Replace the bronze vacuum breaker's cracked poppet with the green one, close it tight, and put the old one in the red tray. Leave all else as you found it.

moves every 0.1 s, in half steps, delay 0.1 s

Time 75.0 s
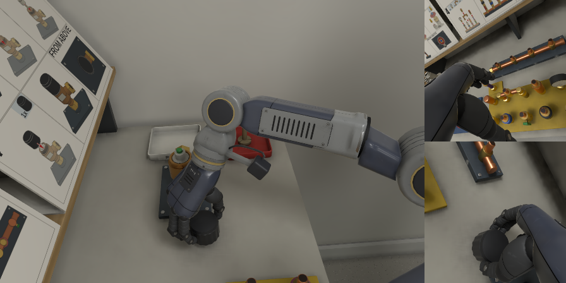C541 R492637351514598510421517441049t515515624i524579625m506579625r490541557l479540552e575591337 L535584277500600500594500534096t515512623i521394624m504394625r487393622l472396602e615586277

R502408506500470500500e454480500
R498400515500464500500
R489406534499456498500r500502499l500501499
R481420559499450498500
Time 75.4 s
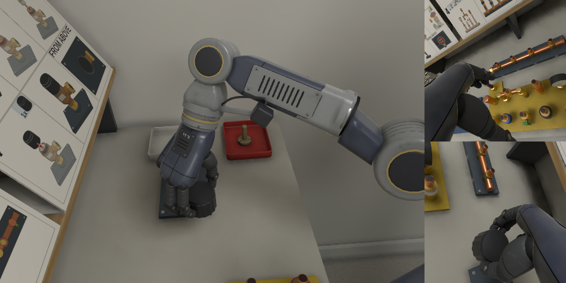C541 R491617354510599514438517423049t515515624i524579625m506579625r490541557l478541551e566587337 L535584277500600500594500534096t515512623i521394624m504394625r487393622l472396602e615586277

R477442575500452500500
R475460582500456500500
R476474579500460500500
R478482570500464500500
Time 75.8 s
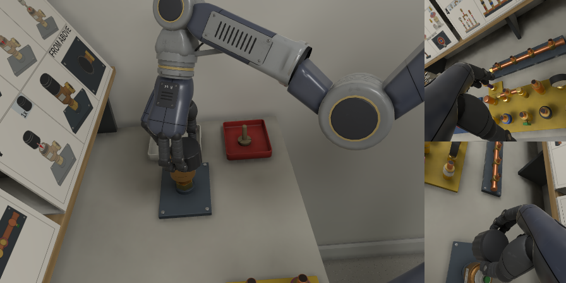C541 R485606371505599516469517406049t515515624i524579625m506579625r490543556l478542551e550575349 L534584277500600500594500534096t515512623i521394624m504394625r487393622l472396602e615586277

R484494554500472500500
R488504539502480501500
R494516522502490501500
R499520511
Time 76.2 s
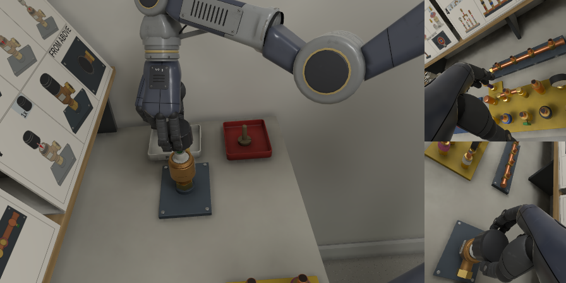C541 R481607382502598517488517402049t515515624i524579625m506579625r490543556l478542551e543564361 L535584277500600500594500534096t515512623i521394624m504394625r487393622l472396602e615586277

R502514501
hold
hold
hold
R504502499
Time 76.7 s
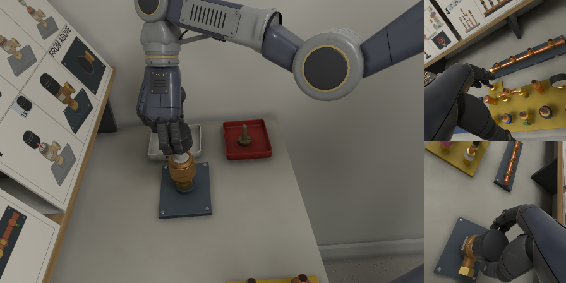C541 R481609383502598517488518402049t515515624i524579625m506579625r490543556l478542551e543564362 L535584277500600500594500534096t515512623i521394624m504394625r487393622l472396602e615586277

R504508499
R503512497
R503514497
R504516499
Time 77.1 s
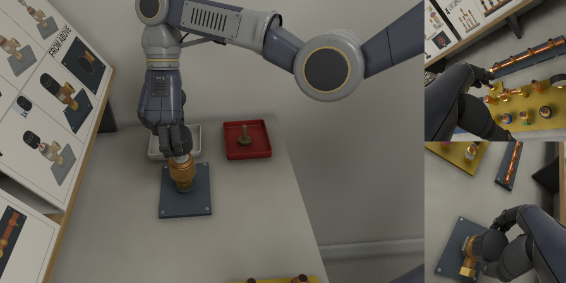C541 R481611383502598517488518402049t515515624i524579625m506579625r490543556l478542551e543564362 L535584277500600500594500534096t515512623i521394624m504394625r487393622l472396602e615586277

R502518499
R502520499
R504520499
R503514497
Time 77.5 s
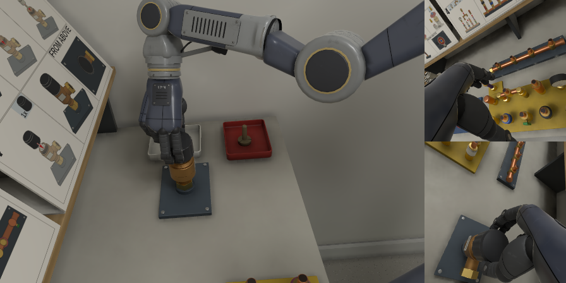C541 R480616383502598517488518402049t515515624i524579625m506579625r490543556l478542551e544565363 L535584277500600500594500534096t515512623i521394624m504394625r487393622l472396602e615586277

R503506497
hold
hold
R502500499500510500500
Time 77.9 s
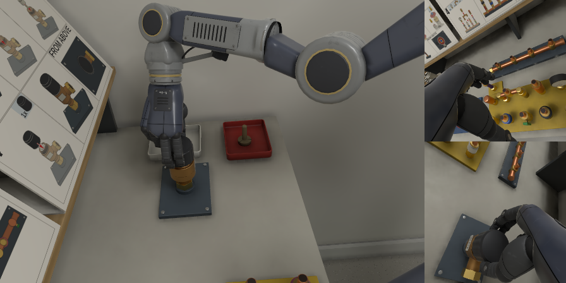C541 R481618383502599517487517402050t515514624i524579625m506579625r490543556l478542551e544565363 L535584277500600500594500534096t515512623i521394624m504394625r487393622l472396602e615586277

R499500498500528500500
R499500498502562499500
R498500501502594499500
R498500501502608499500e534550443
